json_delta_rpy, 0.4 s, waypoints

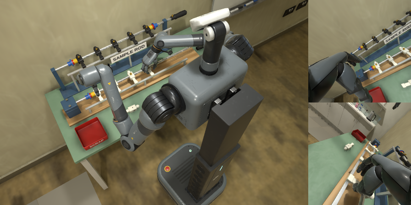R 537 -66 120, 0 0 -100, 7 100 0, 33, tips 17 22 123, 26 72 124, 6 71 125, -13 40 67. L 469 336 372, 0 0 -100, -100 0 0, 96, tips 17 13 122, 29 -106 123, 6 -107 125, -18 -107 121. Base. Camera -333 512 1390, 44 -30 -85, -61 -79 -4

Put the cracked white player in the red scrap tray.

{"right": {"position": {"x": 0.1, "y": -0.4, "z": -27.6}, "rotation": {"roll": -0.1, "pitch": -0.1, "yaw": 0.0}, "grip": 0.27, "thumb": {"thumb_x": 0.0, "thumb_y": 4.0, "thumb_z": 0.0}, "index": {"index_x": 0.0, "index_y": -4.0, "index_z": 0.0}, "middle": {"middle_x": 0.0, "middle_y": -5.0, "middle_z": 0.0}, "ring": {"ring_x": -0.1, "ring_y": 0.0, "ring_z": -0.2}}, "left": {"position": {"x": 0.1, "y": -0.1, "z": 0.0}}}
